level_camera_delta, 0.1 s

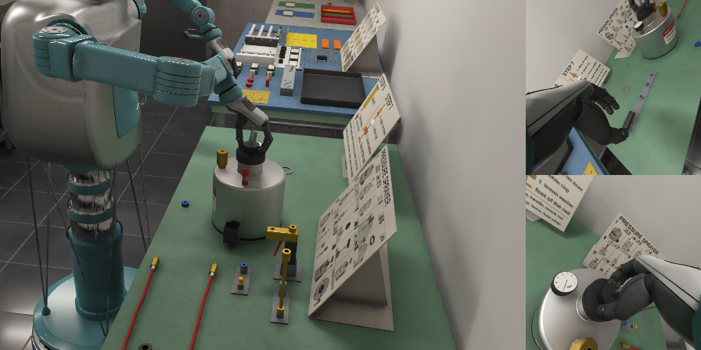R 12 629 1312, 0 100 0, 94 0 -35, 41, tips 16 16 125, 24 71 125, 7 73 125. L -99 621 1813, 0 100 0, -81 0 58, 40, tips 15 -19 124, 24 -74 125, 7 -75 125. Base. Camera 868, 3 48 88, 100 -6 0

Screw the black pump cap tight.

R500497499500456500511t499495499i500508500m500507500 L500499499500500500501t500500500i500499500m500500500 B500500500
